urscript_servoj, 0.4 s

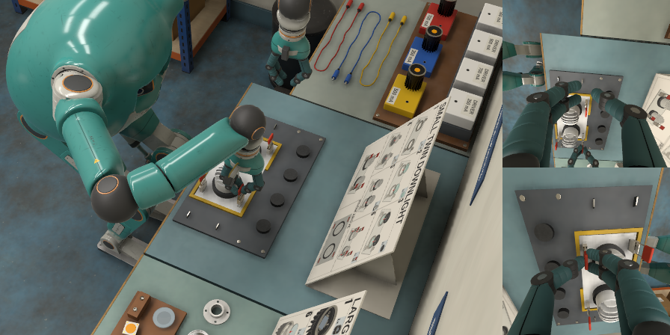R joints 120 74 -66 107 -76 100 62, 498 -200 68, -6 -1 -100, -100 -1 6, 0, tips 0 -8 144, 12 7 146, -12 7 146. L joints 153 60 -92 100 -60 90 72, 486 83 151, 0 0 -100, 100 4 0, 14, tips 0 16 145, 12 -15 147, -12 -14 147. Torso joints 267. Base. Camera 878 -997 1347, -24 54 -81, 90 43 2
servoj([2.0921, 1.2882, -1.1530, 1.8676, -1.3223, 1.7461, 1.0803]) # right
rq_move(255) # right
set_thumb([0.000, -0.008, 0.144]) # right
set_index([0.012, 0.007, 0.146]) # right
set_middle([-0.012, 0.007, 0.146]) # right
servoj([2.6625, 1.0479, -1.6074, 1.7476, -1.0531, 1.5743, 1.2636]) # left
rq_move(228) # left
set_thumb([0.000, 0.016, 0.145]) # left
set_index([0.012, -0.015, 0.147]) # left
set_middle([-0.012, -0.014, 0.147]) # left
set_torso([0.267])
set_base([0.000, 0.000, 0.0000])

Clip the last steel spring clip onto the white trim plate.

servoj([2.0731, 1.2879, -1.1581, 1.8764, -1.3373, 1.7279, 1.0810]) # right
set_thumb([0.000, 0.017, 0.129]) # right
set_index([0.012, -0.013, 0.136]) # right
set_middle([-0.012, -0.013, 0.135]) # right
servoj([2.6620, 1.0475, -1.6076, 1.7464, -1.0533, 1.5743, 1.2628]) # left
rq_move(227) # left
set_thumb([0.000, 0.015, 0.146]) # left
set_base([0.000, 0.000, 0.0001])
